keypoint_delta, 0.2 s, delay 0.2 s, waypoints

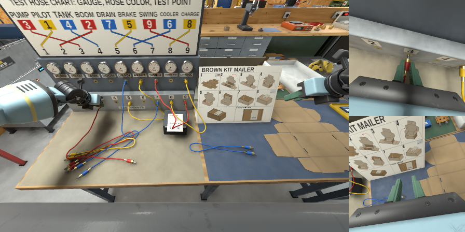R 437 289 361, 0 82 57, 100 0 0, 27. L -416 467 520, -2 83 56, 100 1 2, 13. Base. Head 0 47. Camera 549, 0 73 68, 100 0 0

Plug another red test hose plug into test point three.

R500500500 L500498522487500500513500500 B500499500 E500500
